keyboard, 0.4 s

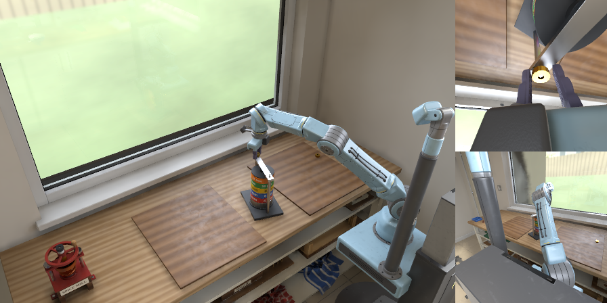R 132 1006 1475, 0 100 0, -49 0 -87, 32. Base. Camera 1241, 0 56 83, 100 1 0

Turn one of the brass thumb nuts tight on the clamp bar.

> a11 q48
